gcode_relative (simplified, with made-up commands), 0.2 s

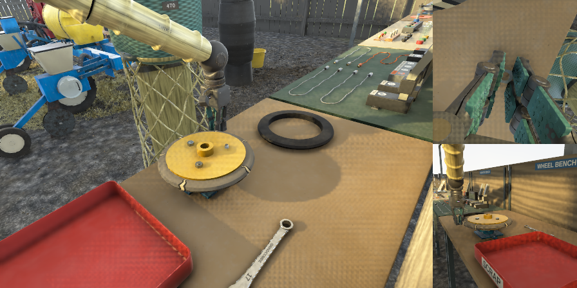R 531 6 47, 0 -1 -100, -94 -34 1, 12. Base. Camera 1199 -282 462, -77 32 -55, 42 90 -7

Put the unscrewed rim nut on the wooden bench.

G91 G1 X0.6 Y-0.2 Z-16.5 A0.0 B0.0 C0.0 S0.3
